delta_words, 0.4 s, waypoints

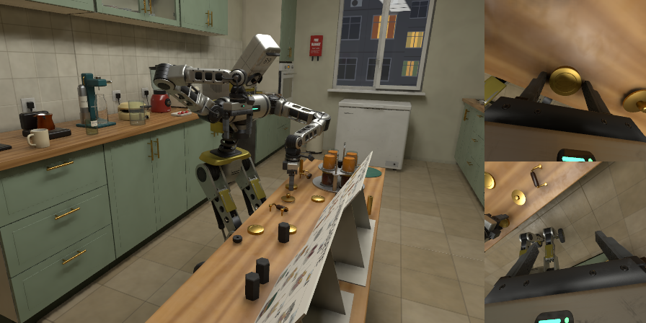R -14 256 1241, 0 100 0, -70 0 -71, 110. L 237 544 1444, 0 100 0, -17 0 -99, 70. Base. Camera 557, 0 29 96, 100 -1 0

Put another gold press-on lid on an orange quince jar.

L up 6 close 24 B500500500
